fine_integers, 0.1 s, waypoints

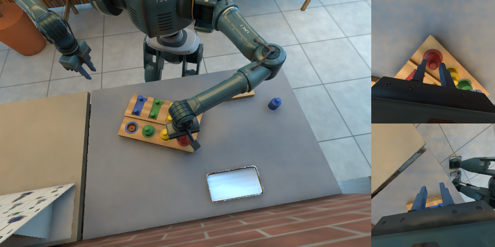R 361 -201 172, 0 0 -100, -100 -3 0, 32. L 494 238 78, 0 -1 -100, 54 -84 1, 32. Base. Camera 694 323 728, -36 -13 -92, -28 96 -3
36144,-20093,17195,22537,-21838,-35,3241,49359,23762,7796,30080,8759,-1,3231,0,0,0

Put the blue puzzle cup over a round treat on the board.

36118,-20103,17184,22539,-21828,99,3241,49169,23957,9504,30089,8763,-98,3231,7,9,1
